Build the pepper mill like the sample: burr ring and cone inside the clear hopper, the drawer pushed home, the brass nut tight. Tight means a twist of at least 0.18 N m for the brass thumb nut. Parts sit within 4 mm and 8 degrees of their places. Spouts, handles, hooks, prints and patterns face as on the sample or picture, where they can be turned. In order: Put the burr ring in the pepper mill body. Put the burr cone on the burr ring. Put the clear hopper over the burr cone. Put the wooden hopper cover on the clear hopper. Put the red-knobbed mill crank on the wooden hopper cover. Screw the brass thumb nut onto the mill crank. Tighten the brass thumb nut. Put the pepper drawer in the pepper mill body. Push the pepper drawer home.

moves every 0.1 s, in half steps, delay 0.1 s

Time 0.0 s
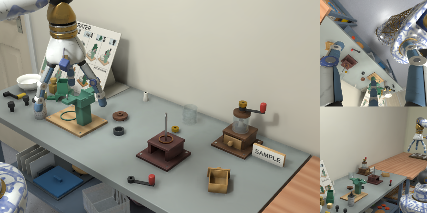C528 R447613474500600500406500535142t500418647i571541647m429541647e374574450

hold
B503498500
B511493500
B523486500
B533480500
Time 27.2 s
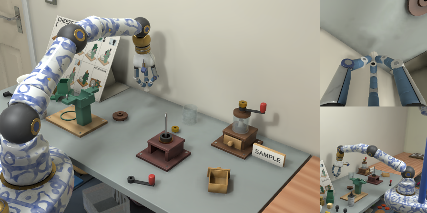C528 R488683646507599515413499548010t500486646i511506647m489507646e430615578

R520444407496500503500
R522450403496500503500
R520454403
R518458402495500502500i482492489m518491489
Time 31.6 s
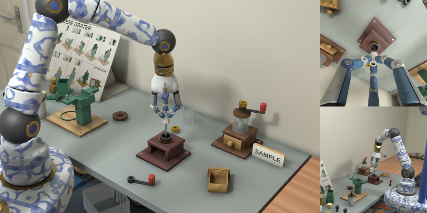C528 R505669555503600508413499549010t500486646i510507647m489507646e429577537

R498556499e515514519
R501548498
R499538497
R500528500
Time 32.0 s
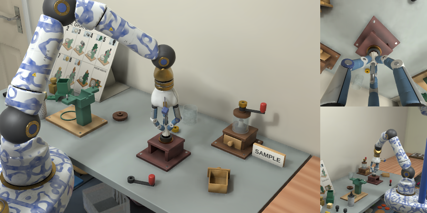C528 R505682555503600508413499549010t500486646i510507647m489507646e432580541

R498522499
R500520500
R500512500
hold
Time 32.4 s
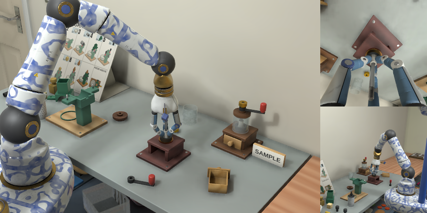C528 R504687555503600508413499549010t500486646i510507647m489507646e434582543

hold
Rt500505497i490496495m510496495
Rt500499500i499500500m501500500
R500500500500498500500i501500500m499500500
R500498500t500499500i501501500m499501500
Rt500498500i501501500m499501500
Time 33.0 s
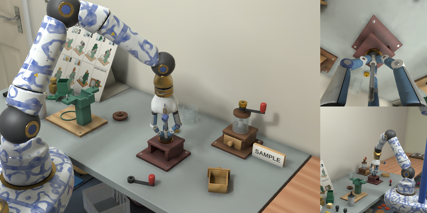C528 R504687555503600508413499549014t500484646i512507647m487507647e434582543

Rt500497500i502502500m498501500
Rt500494500i507504499m494504499
Rt500496500m495503499
Rt500497500i505502500m496502500
R500496500t500498500i503501500m498501500
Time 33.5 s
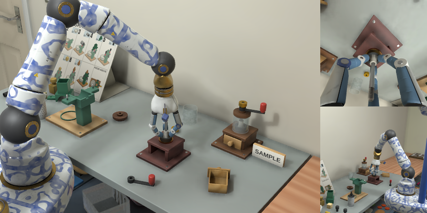C528 R504687555503600508413499549025t500479646i517511646m482510646e434582543

R500482500t500493500i507503500m494504500
R500462500t500488500i511506500m489506500
R500438500t500484500i514508500m486508500
R499420502t500483500i515509500m485509500
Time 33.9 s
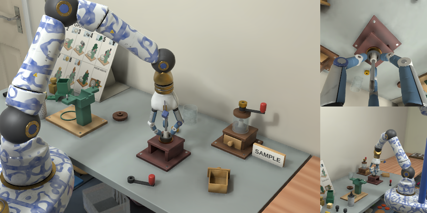C528 R505683555503600508413499549040t500471647i524514646m476514646e433580541

R499418502m489506500
R501426503e479488487
R507446517
R515464537500502500500
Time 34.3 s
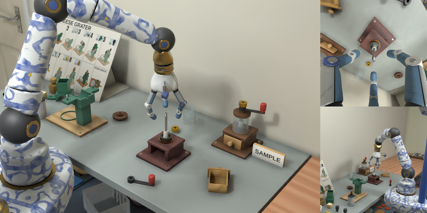C528 R504666555504600508413499549073t500455646i538522646m462522646e427576537

R526478560
R534488580501502498500
R540500594501502498500
R542506599501504498500
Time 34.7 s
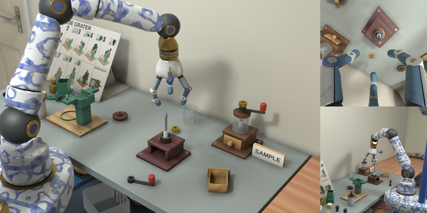C528 R510660567504600508413500550074t500455646i539523646m461522646e431580543

R543514602501504498500e543560562
R541522601502504496500
R539532600502504496500
R539540596
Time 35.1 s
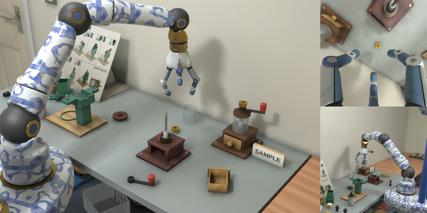C528 R519662588505600507415501553074t500455646i539523646m461522646e440593555

R538554589501504498500
R534568580504504497500
R525574557504504497500
R515572537
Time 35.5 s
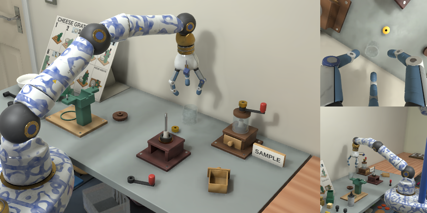C528 R527673607507600507417502555074t500455646i539523646m461522646e452612563

R509558518
R504540506
R500518500
R500506500501500498500
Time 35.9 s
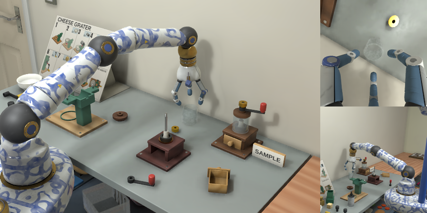C528 R529685612507599507417502556074t500455646i539523646m461522646e455620566

hold
hold
R501498498
hold
hold
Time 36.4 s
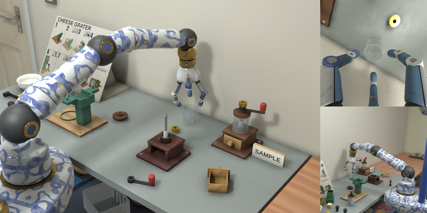C528 R529686612508599508417502556074t500455646i539523646m461522646e455620566

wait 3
R502510492
R501522485
R499532488e492502507
R500538496t500503500i498499500m502499500
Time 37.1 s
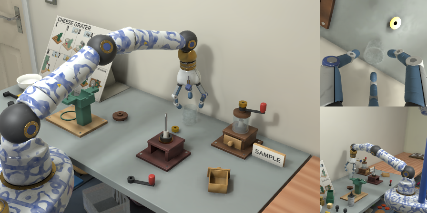C528 R529689611508599508417502556074t500455646i539523646m461522646e455619566

R500536500t500505500i496497500m504498500
R501526498t500505500
R498514499t500505500i496498500m504498500
Rt500505500i496498500m504498500
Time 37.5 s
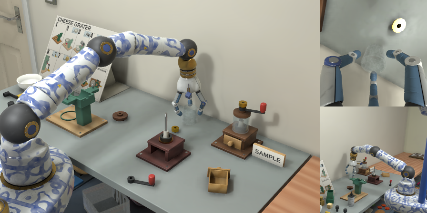C528 R529696610508599508417502556067t500459647i536521646m464521646e454621567

R500500500t500505500i496498500m504498500
Rt500505500i496498500m504498500
Rt500505500i496498500m504498500
Rt500502500i496498500m501499500
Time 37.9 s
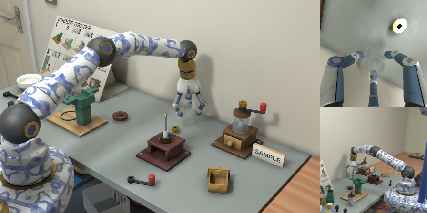C528 R529696610508599508417502556057t500465647i532518646m468519646e454622567

Ri499499500m501499500
Rt500505498i495496498m506496498
Rt500509498i490494497m511494497
Rt500509497i489494496m512493496
Rm511493497
hold
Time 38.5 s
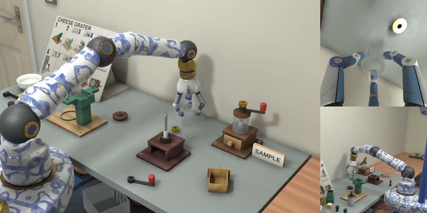C528 R529696610508599508417502556052t500467646i530517646m470518646e454622567

hold
Ri490494497
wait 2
R500480500
R498460499
R496436491
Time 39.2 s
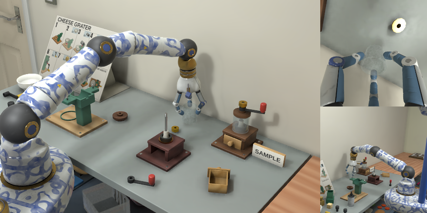C528 R529695610508599508417502556052t500467646i530517646m469518646e454621567

R493418483
R486410466499500502500
R479410449
R473414433e457424474
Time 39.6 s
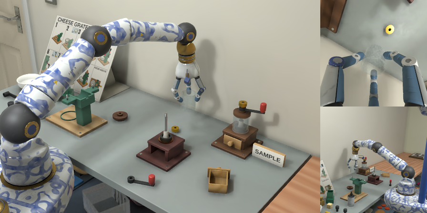C528 R527677605507599508417502556052t500467646i530517646m469518646e451612564

R469422424
R465432418
R463440412496502503500
R462448407
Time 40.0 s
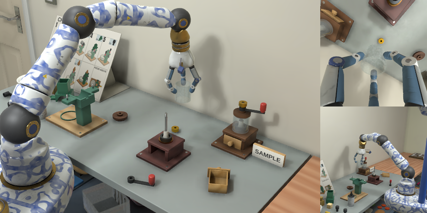C528 R520661589507599508417502556052t500467646i530517646m469518646e441594556

R461456404
R457464402
R458472405e455452446
R462484414
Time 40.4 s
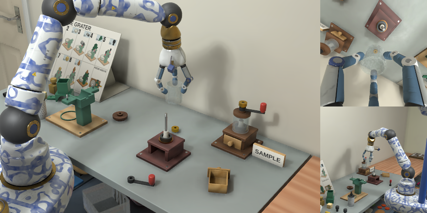C528 R511653568507600507417502556052t500467646i530517646m469518646e431581544

R471496429i489495497m510492497
R482516451
R490534475
R496558491
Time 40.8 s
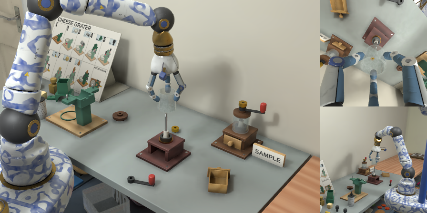C528 R505654555507600507417502556052t500467646i529517646m469518646e424574535

R499574497499500502500
R501580498
R501578498
R499560497e513516522
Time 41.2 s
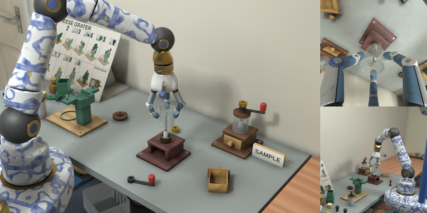C528 R505670555505600507417501556052t500467646i529518646m469517646e427576538

R498538499
R499520502
hold
Ri491494497m512494497
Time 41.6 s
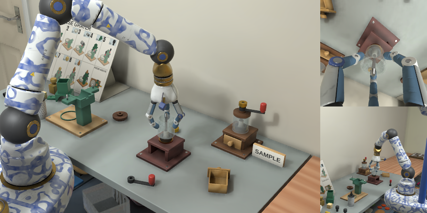C528 R505678555505600507417501556052t500467646i529518646m469517646e430579541

hold
hold
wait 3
R500502500
R498506499501500498500m510492497
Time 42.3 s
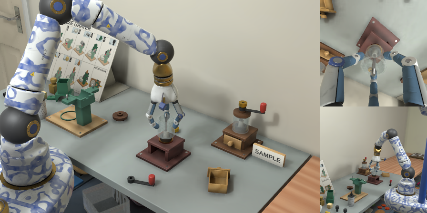C528 R505678555506600507417501556052t500467646i530517646m470518646e430579541

R498510499
R498510499501500498500
R501510498
R501510498
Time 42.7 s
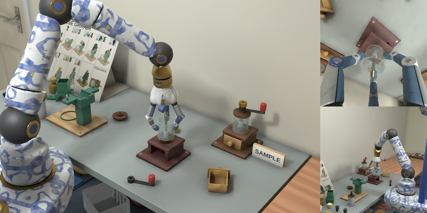C528 R505679555507600507417501556052t500467646i530517646m469518646e430579541

R500510500
R500510500
R500510500
R500510500
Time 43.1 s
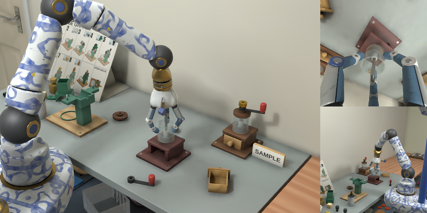C528 R505682555507600507417502556053t500467646i530517646m469518646e431580542

R500508500
hold
hold
hold
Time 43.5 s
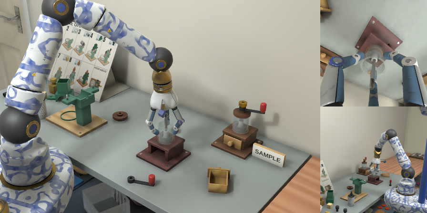C528 R505683555507599507417502556052t500467646i529517646m469518646e431580542

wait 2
Rt500504499i495497499m506497499
R500502500498498499500t500499500i499500500m501500500
R500500500i501500500m499500500
Rt500499500i501501500m499501500
Rt500498500i502501500m498501500
Rt500497500i502501500m498501500
Rt500493500i506503500m495503500
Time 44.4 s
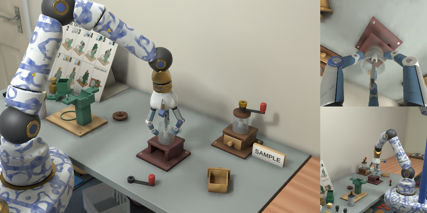C528 R505683555507600507417502555057t500464646i531518646m467519646e431580542

Rm496502500
hold
R500496500t500497500i502501500m498501500
R500480500t500495500i504502500m496502500
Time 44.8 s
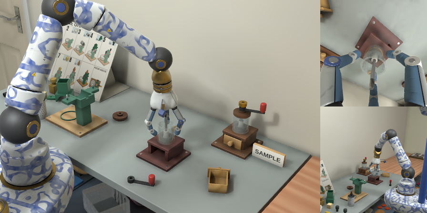C528 R505683555507600507417502555068t500458646i536521646m463521646e431580542

R500462500
R500440500
R500428500m499501500
R499428502
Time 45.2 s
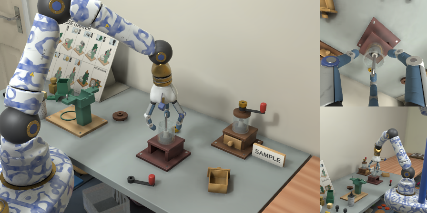C528 R505675555507599507417502556076t500453646i540523646m460523646e429578539

R497440505
R491462522502502501500
R484480546501504503500
R482494572499510502500e492510534
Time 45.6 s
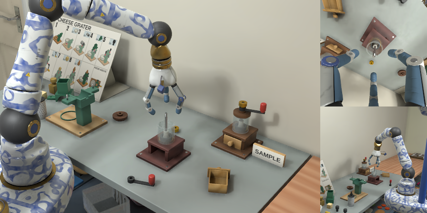C528 R504663557508599507417502556077t500453646i540523646m460523646e425575536

R484506590499516502500e495520551
R485512602501520503500
R487516606500522504500
R484520608500524504500
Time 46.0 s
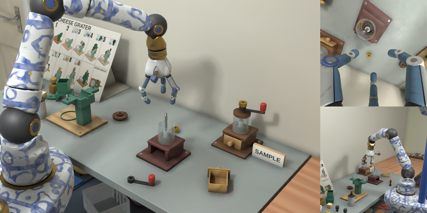C528 R500663574506600506424501565077t500453646i540523646m460523646e423579545

R479524608500526504500
R471526602503528504500
R463532596503528504500e490540555
R453536589500528504500
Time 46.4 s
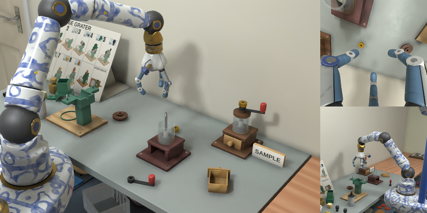C528 R497667595504600504436500577077t500453646i540523646m460523646e424587558

R442540580498528504500
R430544563501526503500
R419548546501524503500
R412550528501524503500
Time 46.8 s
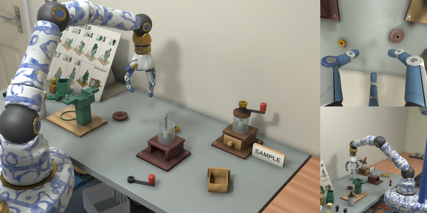C528 R484677614502600502455498590077t500453646i540523646m460523646e419594567

R413552512499522502500e444500510
R422552499499516502500e450500506
R439550492499510502500e464500504
R463542493
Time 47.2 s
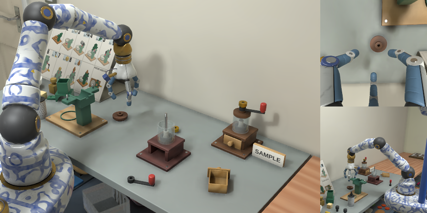C528 R466688618500600502470499595077t500453646i540523646m460523646e408595569

R484534496
R496518498
hold
hold
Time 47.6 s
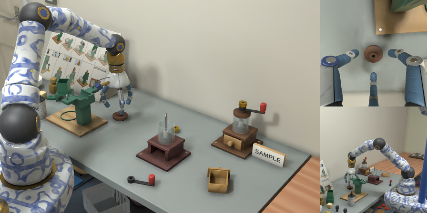C528 R460695617500600501472499596077t500453646i540523646m460523646e406595570

R500500500
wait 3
R500512500
R502526501
R502536501
